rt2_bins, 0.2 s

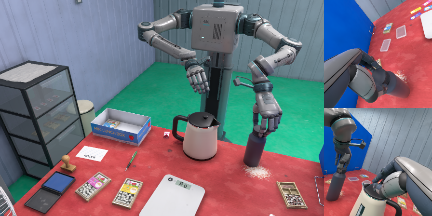R 605 140 232, 39 58 -72, 76 24 60, 0, tips 15 47 120, 22 57 122, 4 51 123, -12 51 119, -28 53 107. L 701 381 170, 0 0 -100, -82 -57 0, 36, tips 16 -23 121, 22 -74 123, 4 -74 124, -12 -65 120, -28 -67 108. Camera 1453 394 677, -75 -41 -52, -48 88 -2

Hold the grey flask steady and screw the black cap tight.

0 128 128 128 128 128 128 255 128 128 128 128 128 128 128 128 128 128 128 128 128 128 128 128 127 128 128 127 79 197 128 128 128 128 128 128 128 128 128 128 128 128 128 128 128
